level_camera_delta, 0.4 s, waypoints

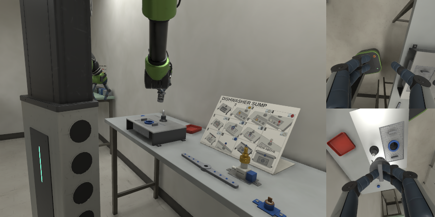R -2 133 1256, -12 98 17, -89 -4 -45, 4, tips 0 -11 145, 12 10 146, -12 10 146. L -369 192 1218, 0 100 0, 82 0 58, 46, tips 0 32 145, 12 -31 147, -12 -31 146. Base. Camera 413, 1 19 98, 100 -4 0

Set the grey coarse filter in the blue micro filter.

R419605476467469473496t500518490i500483492m500483492 L500500499500500500501t500499500i500500500m500500500 B500500500
